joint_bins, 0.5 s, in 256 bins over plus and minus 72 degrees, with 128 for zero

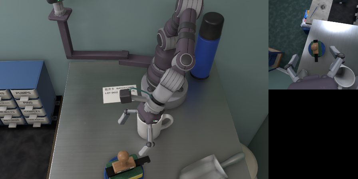R joints -28 23 -26 102 23 34 -140, 326 -68 187, 37 -44 -82, -77 -64 0, 91. Camera 675 -1 788, -64 -11 -76, -16 99 0

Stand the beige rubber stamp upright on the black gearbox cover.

128 128 128 128 128 129 128 255
